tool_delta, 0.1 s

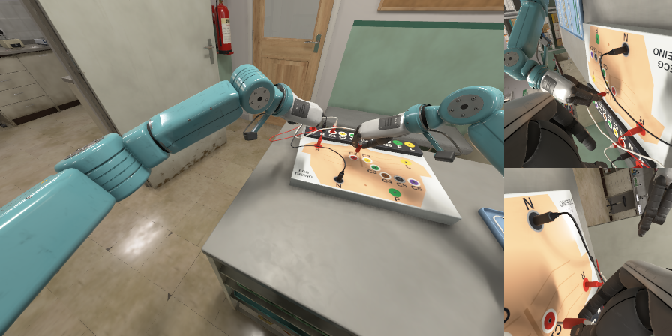R 335 302 426, 17 85 50, -95 0 32, 0, tips 15 36 124, 16 58 125, 7 44 63. L 148 228 438, 27 56 79, -95 0 32, 9, tips 16 -30 124, 15 -64 126, 6 -43 74. Base. Head 0 43. Camera 390, 0 68 73, 100 0 0

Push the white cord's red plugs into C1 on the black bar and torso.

R502500502t501515495i502485495m500500500 L500500499500500500500t500500500i499501500m500500500 B500500500 E501500
